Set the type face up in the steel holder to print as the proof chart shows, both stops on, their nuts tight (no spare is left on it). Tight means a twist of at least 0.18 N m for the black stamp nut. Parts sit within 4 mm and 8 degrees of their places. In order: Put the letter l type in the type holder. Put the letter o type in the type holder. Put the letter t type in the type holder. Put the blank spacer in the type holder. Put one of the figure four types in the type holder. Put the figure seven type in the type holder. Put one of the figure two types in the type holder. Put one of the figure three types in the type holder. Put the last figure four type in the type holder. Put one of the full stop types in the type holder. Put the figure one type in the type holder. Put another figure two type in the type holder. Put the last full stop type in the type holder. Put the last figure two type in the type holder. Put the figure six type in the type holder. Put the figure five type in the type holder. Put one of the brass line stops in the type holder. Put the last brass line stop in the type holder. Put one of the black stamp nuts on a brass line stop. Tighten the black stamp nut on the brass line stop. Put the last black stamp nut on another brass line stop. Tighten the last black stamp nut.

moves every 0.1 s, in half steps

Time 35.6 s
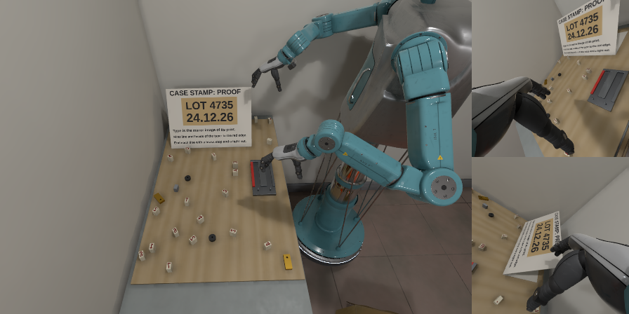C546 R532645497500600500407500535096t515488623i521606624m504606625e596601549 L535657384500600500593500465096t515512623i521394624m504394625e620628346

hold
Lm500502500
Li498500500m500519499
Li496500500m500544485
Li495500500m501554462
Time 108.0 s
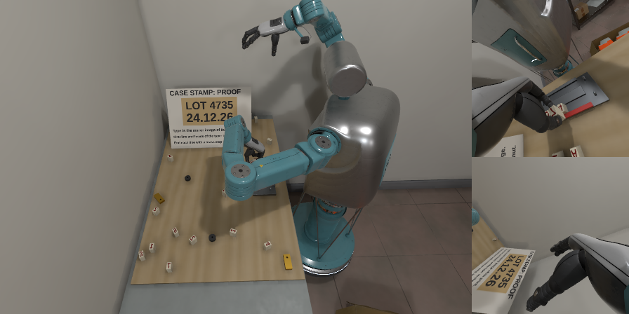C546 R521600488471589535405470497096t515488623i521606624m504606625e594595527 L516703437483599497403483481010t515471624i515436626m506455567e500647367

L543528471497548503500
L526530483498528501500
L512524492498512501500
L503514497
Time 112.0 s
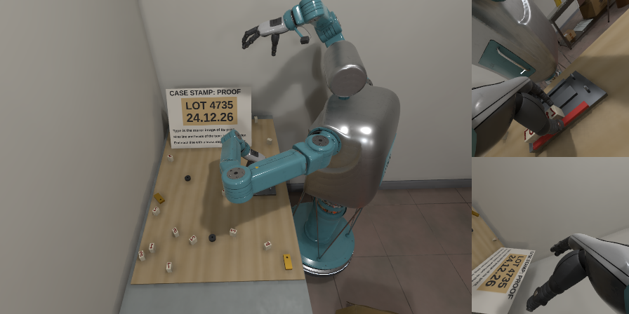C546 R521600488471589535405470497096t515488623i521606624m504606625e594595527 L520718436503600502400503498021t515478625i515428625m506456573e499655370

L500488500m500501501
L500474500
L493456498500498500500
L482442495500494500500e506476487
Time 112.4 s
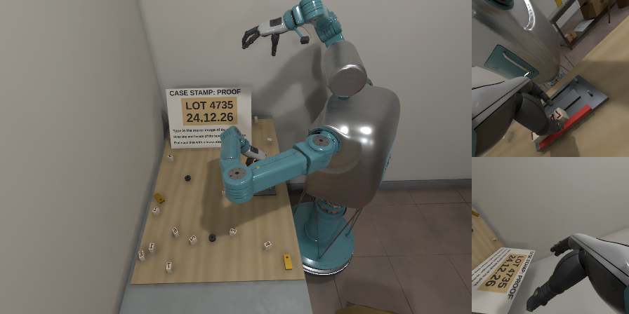C546 R521600488471589535405470497096t515488623i521606624m504606625e594595527 L519711435502600502400503497021t515478625i515428625m506457574e499653369

L449440485499482503500e513474475
L416448475499468503500e520482464
L390460466499456503500
L377466464497450505500
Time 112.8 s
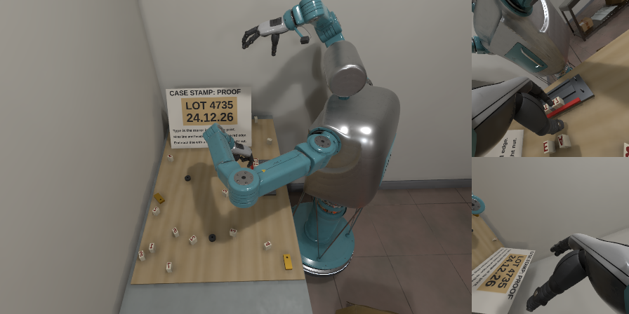C546 R521600488471589535405470497096t515488623i521606624m504606625e594595527 L501701430500600502404501472021t515478625i515428625m506457574e503649362

L372470461496450506500
L370472462496450506500
L368472463497446505500
L368472463496442506500e492486515
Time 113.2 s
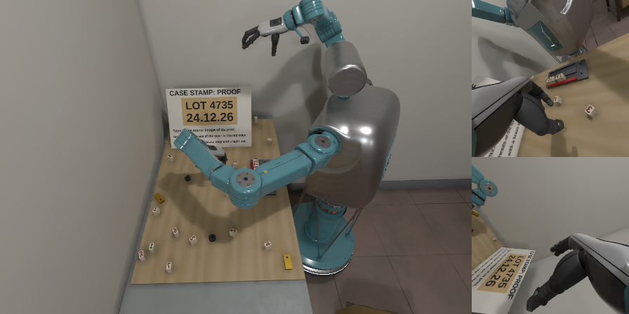C546 R521600488471589535405470497096t515488623i521606624m504606625e594595527 L473695422498600499422498438021t515478625i515428625m506457574e503649361

L369476460496432506500e489484518
L371480460496422506500
L382490458495410504500
L395496460497402503500
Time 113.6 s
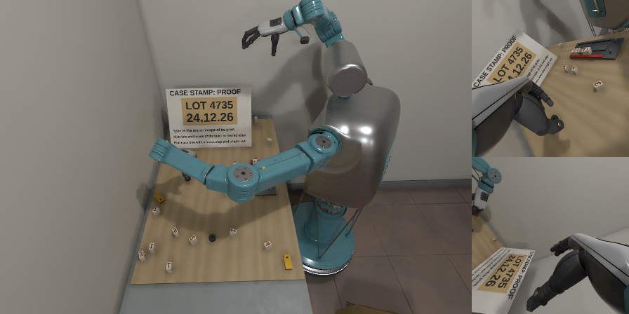C546 R521600488471589535405470497096t515488623i521606624m504606625e594595527 L448691413498600495469495405021t515478625i515428625m506457574e502647365

L415506464499398503500
L431510468499396503500
L447516471501398502500
L458518474501400504500
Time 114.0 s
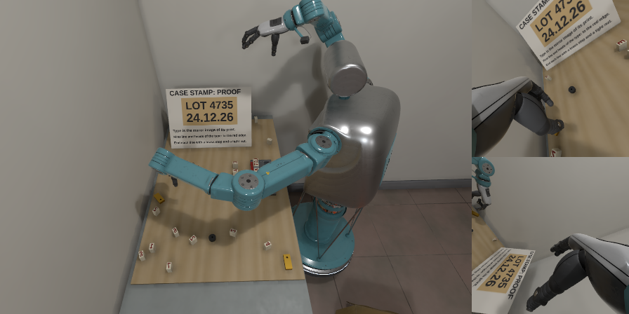C546 R521600488471589535405470497096t515488623i521606624m504606625e594595527 L435693406502600494541494409021t515478625i515428625m506457574e505648359

L465518476501406504500e524502465
L468516479501410504500e517498476
L469518483501414504500
L471518482501416504500
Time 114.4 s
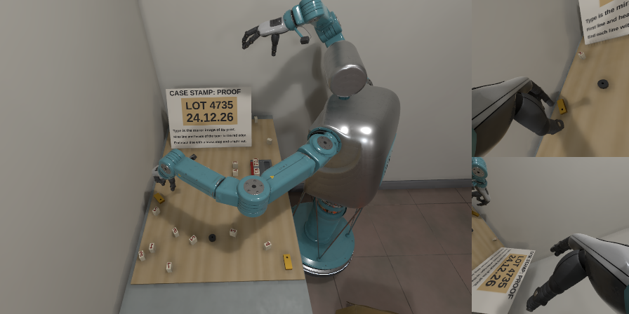C546 R521600488471589535405470497096t515488623i521606624m504606625e594595527 L428697401504600497588495453021t515478625i515428625m506457574e509648354

L470516480501416504500
L470518480501414504500
L468520479499408504500
L465520478499402503500e466488551
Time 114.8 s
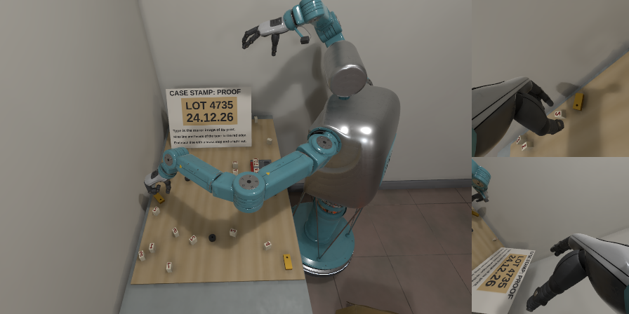C546 R521600488471589535405470497096t515488623i521606624m504606625e594595527 L422701397503600500599497516021t515478625i515428625m506457574e506648357

L465520476499400503500e459486568
L465522476497400505500e454492584
L470530480497412503500
L476536485496428501500
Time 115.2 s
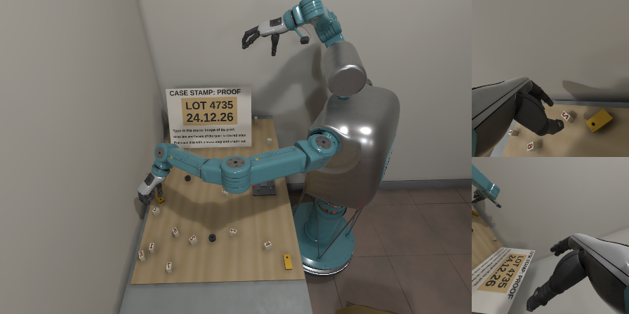C546 R521600488471589535405470497096t515488623i521606624m504606625e594595527 L415706392501600501568499573021t515478625i515428625m506457574e497647373

L484542490498450501500
L492544494498470501500
L497534497498486501500
L497522499
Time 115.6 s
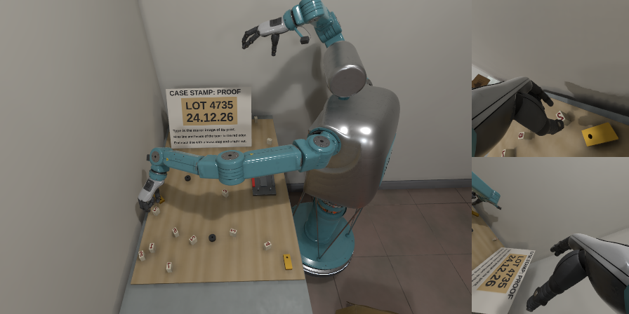C546 R521600488471589535405470497096t515488623i521606624m504606625e594595527 L413713390500600500552500586021t515478625i515428625m506457574e493652385

hold
hold
hold
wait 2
L502510499500494500500
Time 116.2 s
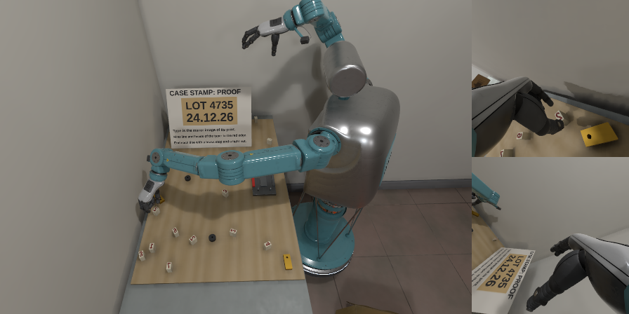C546 R521600488471589535405470497096t515488623i521606624m504606625e594595527 L413714390500600500552500585021t515478625i515428625m506457574e493652385

L503522497500488500500
L503528497
L500526500t500496500i500502500
L500522500t500494500i500504500
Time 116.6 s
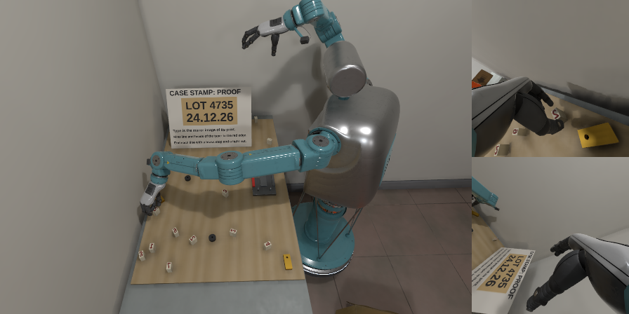C546 R521600488471589535405470497096t515488623i521606624m504606625e594595527 L413719390500600500547500588020t515478625i515428625m506457574e493655387

L500516500
L500508500t500495500i500504500
Lt500495500i500504500
Lt500495500i500504500
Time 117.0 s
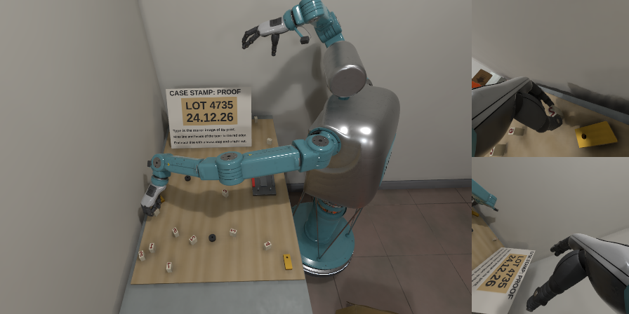C546 R521600488471589535405470497096t515488623i521606624m504606625e594595527 L413721390500600500547500588011t515471625i516433625m506457574e493656388

Lt500495500i500504500
Lt500497499i500502499
Lt500495498i500505499m500500497
L500502500
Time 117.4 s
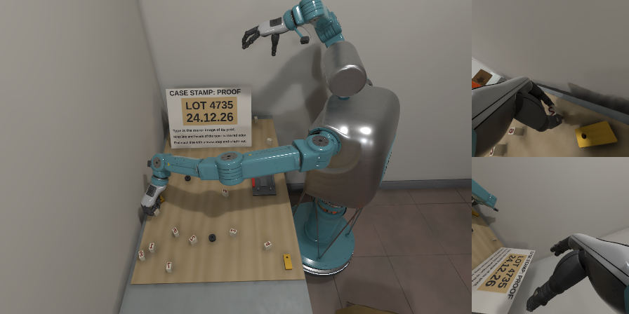C546 R521600488471589535405470497096t515488623i521606624m504606625e594595527 L413721390500600500547500588009t515469624i515434625m506457572e493656388

L500496500t500494499i500506499m500500497
L500486500i501506499m500500497
L500470500m500500497
L503452501
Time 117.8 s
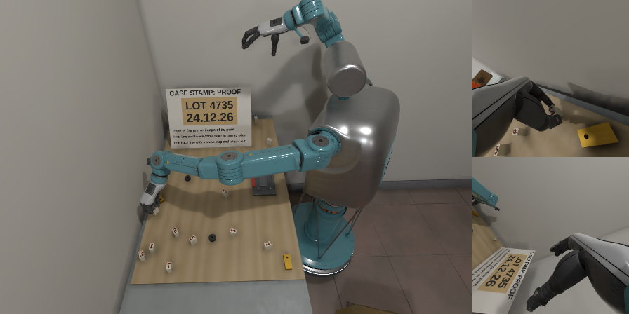C546 R521600488471589535405470497096t515488623i521606624m504606625e594595527 L413717390500600500547500588009t515469625i515434626m507456569e493655387

L512440511500502500500m500500497e506460479
L528436527500504500500e510458467
L546444546502508499500e516464457
L564460561504510499500e512474460
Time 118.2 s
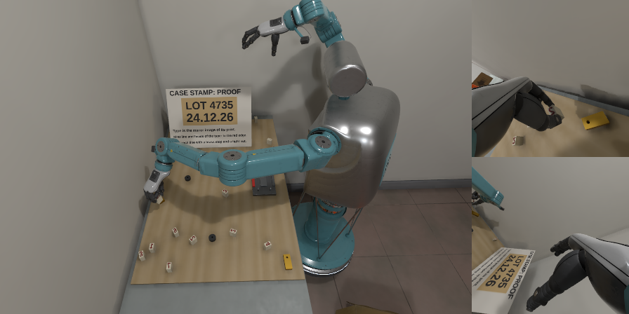C546 R521600488471589535405470497096t515488623i521606624m504606625e594595527 L420705397500600501551500586009t515469625i515434626m507456566e495647380

L576474574503512497500
L583488581503514497500
L581494581503514497500
L577498576503512497500
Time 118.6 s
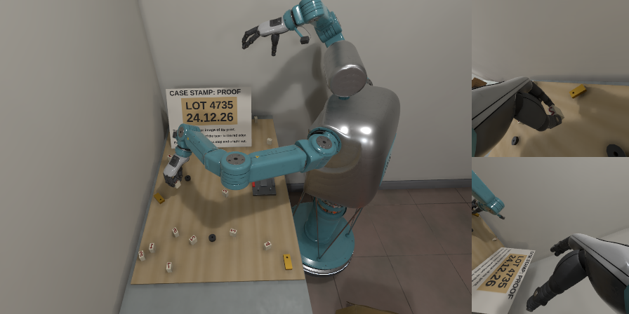C546 R521600488471589535405470497096t515488623i521606624m504606625e594595527 L437702413501600503559498581009t515469625i515434626m507456566e497645375

L568500566503510497500e497494509
L556502556503510497500e497488511
L543500543501508497500e497490511
L528500529e497498509
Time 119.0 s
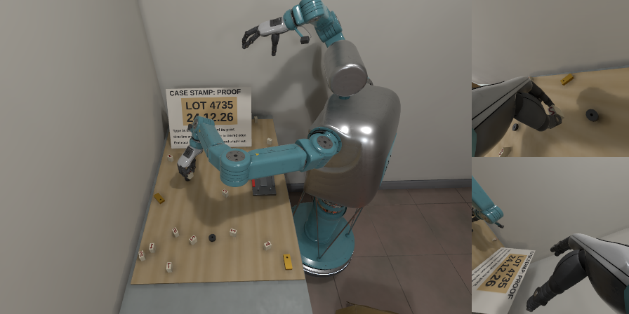C546 R521600488471589535405470497096t515488623i521606624m504606625e594595527 L448702424502600503564496577009t515469625i515434626m507456566e496643377

L516500518501502497500
hold
hold
hold
